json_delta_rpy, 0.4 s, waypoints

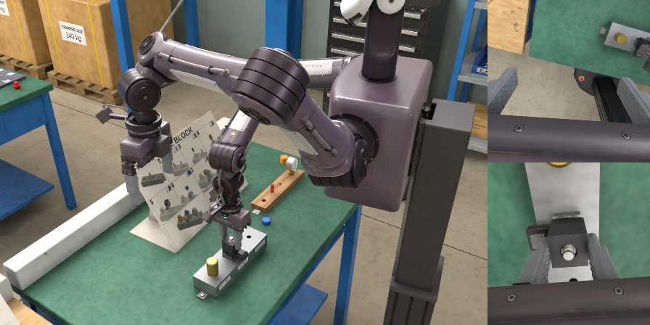R 391 71 97, 0 0 -100, 99 -17 0, 38. L 429 343 469, 0 0 -100, 0 -100 0, 110. Base. Camera -108 1040 1064, 36 -76 -54, -91 -41 -2

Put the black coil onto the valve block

{"right": {"position": {"x": 0.3, "y": 0.3, "z": 0.2}, "grip": 0.48}, "left": {"position": {"x": -0.2, "y": 0.1, "z": 0.1}}, "base": {"forward": 0.0, "left": 0.1, "turn_left": 0.0}}
